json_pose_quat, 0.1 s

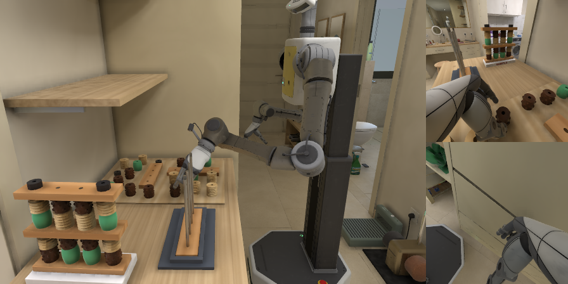R 223 -246 842, -38 0 -93, 93 2 -38, 104, tips 9 -10 133, 25 112 135, 7 113 135, -11 113 131. L 590 428 946, 53 -10 -84, -14 -99 3, 29, tips 13 -19 134, 16 -82 135, 7 -47 80, -11 -44 72. Base. Camera 446 1361 1400, 2 -95 -31, -100 -2 -1
{"right": {"position": [0.223, -0.246, 0.842], "rotation": [0.135, -0.688, -0.700, 0.136], "gripper": 0.104, "thumb": [0.009, -0.010, 0.133], "index": [0.025, 0.112, 0.135], "middle": [0.007, 0.113, 0.135], "ring": [-0.011, 0.113, 0.131]}, "left": {"position": [0.590, 0.428, 0.946], "rotation": [0.034, 0.957, -0.062, 0.281], "gripper": 0.029, "thumb": [0.013, -0.019, 0.134], "index": [0.016, -0.082, 0.135], "middle": [0.007, -0.047, 0.080], "ring": [-0.011, -0.044, 0.072]}, "base": [0.000, 0.000, 0.000]}

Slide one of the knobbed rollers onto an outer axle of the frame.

{"left": {"position": [0.599, 0.425, 0.931], "thumb": [0.014, -0.019, 0.134]}}
